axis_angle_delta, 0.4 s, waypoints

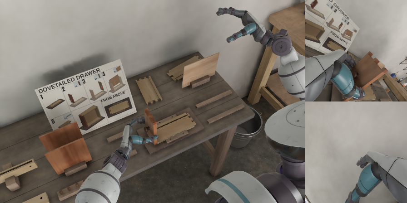R 741 -237 471, 29 96 2, 91 -28 32, 119, tips 21 -14 152, 30 130 154, 6 130 155. L 647 193 100, 0 -97 -25, -100 0 -1, 84, tips 22 -7 153, 30 -111 154, 6 -111 154. Base. Camera -43 493 1266, 56 -26 -79, -46 -89 -3

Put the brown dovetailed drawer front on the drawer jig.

right position: 0.1 0.0 0.0; thumb: 0.0 0.0 0.0; index: 0.0 0.0 0.0; middle: 0.0 0.0 0.0
left position: 0.0 0.0 0.0; rotation: 0.27 0.95 0.16 0.3; gripper: 9.2; thumb: 0.0 0.5 0.0; index: 0.0 -0.5 0.0; middle: 0.0 -0.5 0.0
